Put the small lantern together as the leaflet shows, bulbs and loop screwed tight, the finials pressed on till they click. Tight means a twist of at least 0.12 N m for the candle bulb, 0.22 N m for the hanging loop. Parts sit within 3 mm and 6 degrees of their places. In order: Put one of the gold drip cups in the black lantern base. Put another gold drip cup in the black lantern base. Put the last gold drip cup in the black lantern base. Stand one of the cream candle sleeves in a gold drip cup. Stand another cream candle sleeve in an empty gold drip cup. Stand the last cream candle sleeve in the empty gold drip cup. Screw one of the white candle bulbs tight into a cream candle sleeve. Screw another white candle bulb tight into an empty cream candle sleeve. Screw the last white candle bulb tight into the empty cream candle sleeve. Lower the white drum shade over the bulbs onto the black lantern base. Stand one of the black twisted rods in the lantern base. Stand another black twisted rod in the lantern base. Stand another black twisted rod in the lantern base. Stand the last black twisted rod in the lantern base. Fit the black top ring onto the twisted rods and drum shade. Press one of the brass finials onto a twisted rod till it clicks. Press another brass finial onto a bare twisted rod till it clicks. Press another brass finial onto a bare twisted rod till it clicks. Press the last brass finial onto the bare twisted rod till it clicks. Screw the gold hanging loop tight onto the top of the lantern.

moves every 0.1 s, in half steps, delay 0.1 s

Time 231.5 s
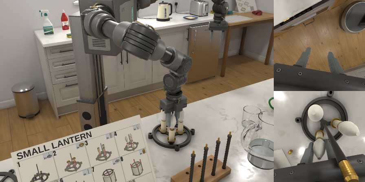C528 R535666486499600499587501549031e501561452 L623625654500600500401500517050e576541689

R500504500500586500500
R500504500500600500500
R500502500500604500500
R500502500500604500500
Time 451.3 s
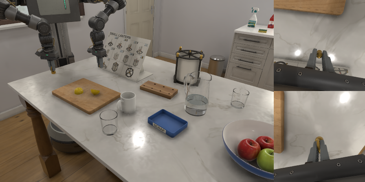C529 R353630564501600500402501520006e307527540 L430629581500600500432500573016e463524619

R421458417500530502500 L416432479500530500500
R421458417500528500500 L418432479500530500500
R421458415500528500500 L416432479502530500500
R423458417500530500500 L416434479502532500500
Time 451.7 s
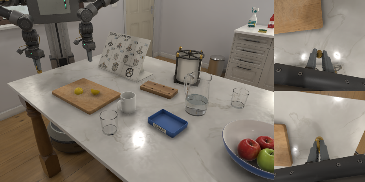C529 R337622548500600500408500539006e287520536 L414616577500600499449501586016e454515611

R425458417500530502500e420466505 L416434479500532500500
R427460419500528500500e428466509 L422438479500530500500
R433462425500526500500 L428442483500526500500
R447470443498520500500 L444454487500520500500
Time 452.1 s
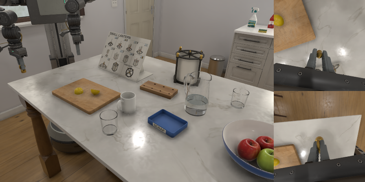C529 R322614531500600501418500557006e270513537 L398603573500600500468500595016e442506605

R462478460498514502500 L462468490500514500500
R482488480500508502500 L482484494
R496494492 L496494498
L502500502500502502500
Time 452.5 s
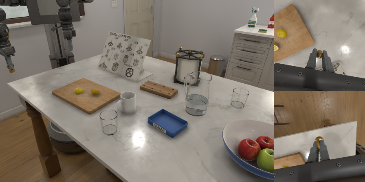C529 R313609522500600500424500565006e263511539 L389596570501600500478500598016e435501603

hold
L500500502500500500500
L498500500
hold
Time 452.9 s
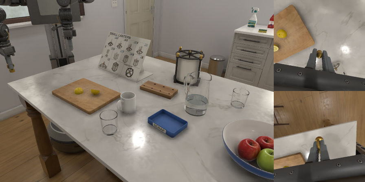C529 R314609522500600500424500566006e263511539 L390596571500600500479500598016e435501603

B496500495
B489500487
B480500476
R492496508 B471501466
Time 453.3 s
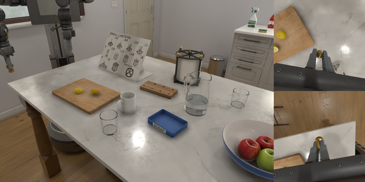C529 R311610524500600501425499567006e260511541 L388597571500600500480500598016e433501603

L490494508 B463501455
B456502447
B450503440
B445503434
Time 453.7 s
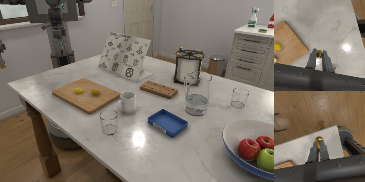C529 R287609541500600501434500575006e238511565 L368597579500600500492500600016e417501605

R500498502 B439504430
R500496506498500500500 B436504425
L500498506 B431505420
B431505419
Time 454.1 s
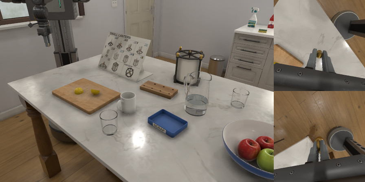C529 R251610577500600501451499587006e209511610 L339597596500600500513500599016e392501612

L500498502500502500500 B428506416
B430506418
R504498500 B431505420
B433505423
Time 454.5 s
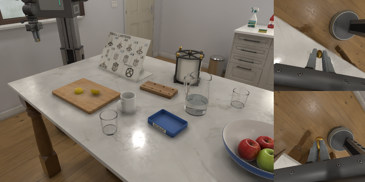C529 R220609628501600500474500597006e186511670 L309596626501600500537500593016e365501627

B436505426
B440504430
R502498500 L502500500 B446504438
B451503444
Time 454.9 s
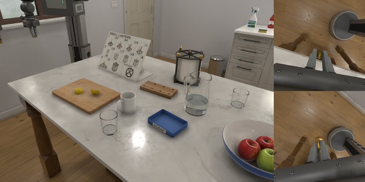C529 R203609680500600500496501600006e180511728 L290596658501600500557500582016e345501647

L504502496 B458503452
R504500492 B465502461
B474502470
R502500492 L502502494 B482501481
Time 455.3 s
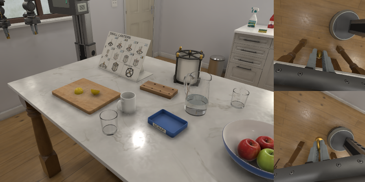C529 R199609716500600499511501599006e183511767 L282596681500600499569500573016e334501662

B490501489
R500502490 B496501495
R500502492 B496501494
L500502496500498500500 B493501490
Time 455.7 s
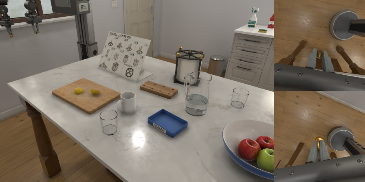C529 R200609725500600500514500599006e185511777 L281596688500600500571500570016e332501667

B488501486
B483501484
B479501481
B475501479
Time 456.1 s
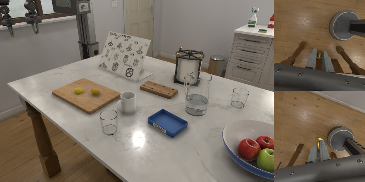C529 R199610734500600500518500598006e187511787 L279597693500600500573500568016e329501671

R502498500 B471501475
B467501472
L502498502 B463502468
B459502464
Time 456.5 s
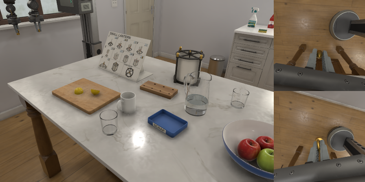C529 R202609755500600500526500596006e194511809 L278597708500600500579500562016e326501682

B455502462
B452502459
B449502455
R502498500 L502500500 B446502451
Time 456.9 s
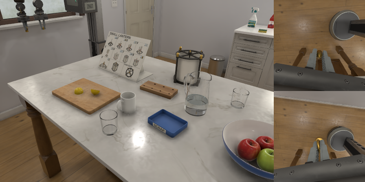C529 R209609788500600500538500592006e208511842 L278596732500600499586500551016e323501699

B443503448
B439503443
L502496504500502500500 B437503442
B434503439
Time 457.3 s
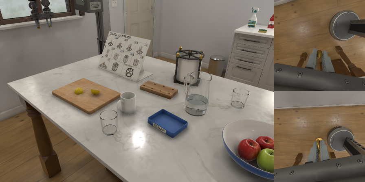C529 R224610828500600500553500585006e232511882 L284597761500600500593500537016e323501722

R506496500 B432504436
B431504434
B428504432
B427504430
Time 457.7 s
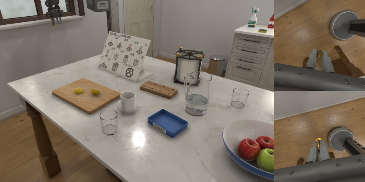C529 R251609872500600500568500574006e268511923 L296596795500600500598500518016e327501749

B426505428
L504498500 B425505427
R502498500 B423505427
B423505427
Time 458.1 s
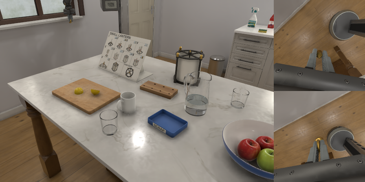C529 R289610914500600500582500558006e317511960 L317597829500600499600500497016e338501777

B422506425
B421506424
B422506425
B422506426
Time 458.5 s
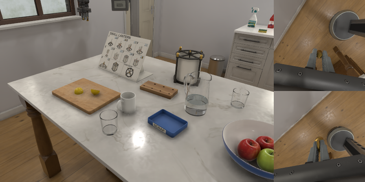C529 R337609948500600500592500538006e375511986 L346596858500600499597500475016e355501803

B423506428
B424505429
B425505430
B427505431
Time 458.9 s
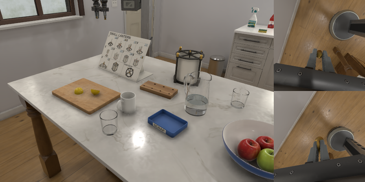C529 R392609970500600499599500517006e437511999 L381596881500600499589500454016e377501826

B427505431
B429505434
B431504436
R498498496 B433504438
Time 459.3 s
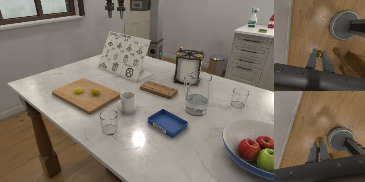C529 R447609979500600500600500496006e497511998 L417596895500600499577500436016e402501841

B436504441
B438503443
L496502498 B440503446
R498498498 B445503449
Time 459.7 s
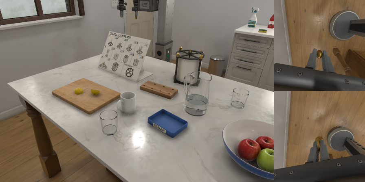C529 R496609978500600500597500477006e549511987 L452596900500600499564500423016e427501850

B447503450
B450502454
B453502458
B457502461
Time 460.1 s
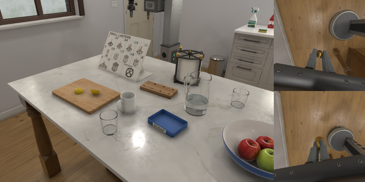C529 R536609970500600500593500463006e590511971 L480596899500600500552500414016e448501854

L496500498 B461502464
B465501469
B469501473
R496500500 B473501476
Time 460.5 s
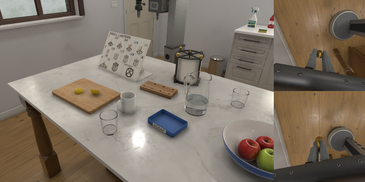C529 R565609959499600500588500452006e618511955 L501596896500600500541500409016e464501855

B477501480
R496500500 B481500485
L496500498 B485500488
B489500491
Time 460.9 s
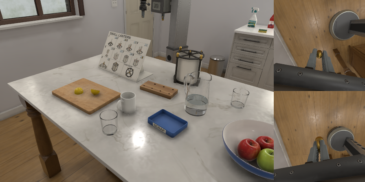C529 R581609952500600500585500447006e634511944 L513596893500600500535500406016e473501854

R496500502 B494500493
B497500497
B496500500
B491500505
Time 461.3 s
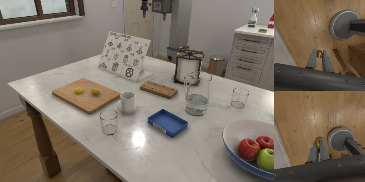C529 R584609949500600500584500446006e637511940 L516596891500600500534500406016e476501853

B484500511
B476500517
L504496492502498500500 B470499523
R500494492 L502496492 B465499529
